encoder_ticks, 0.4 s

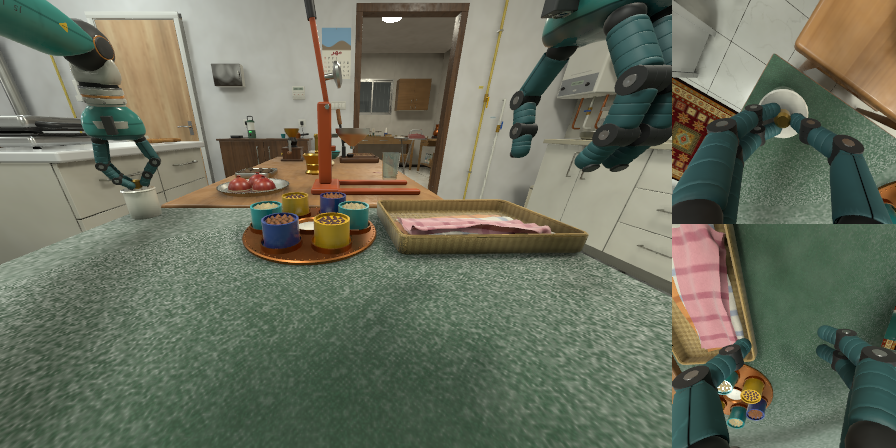R joints 108 81 -67 123 104 -92 -113, 424 -217 168, 0 0 -100, -100 -1 0, 71, tips 0 -45 145, 12 44 146, -12 44 147. L joints 112 61 -100 42 -72 72 -57, 687 438 84, 14 8 -99, 49 -87 0, 8, tips 0 14 145, 12 -12 147, -12 -9 146. Torso joints 398. Base. Head 0 22. Camera 190 0 181, 93 0 -38, 0 -100 0
3281,2967,1286,3442,3228,999,767,71,0,-45,145,12,44,146,-12,44,147,3318,2744,911,2525,1231,2870,1398,8,0,14,145,12,-12,147,-12,-9,146,398,0,0,2048,2047,2299

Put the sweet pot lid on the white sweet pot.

3281,2967,1286,3442,3228,999,767,72,0,-45,145,12,44,146,-12,44,147,3318,2745,912,2525,1231,2870,1398,13,0,17,146,12,-15,147,-12,-13,146,398,0,0,2048,2048,2297
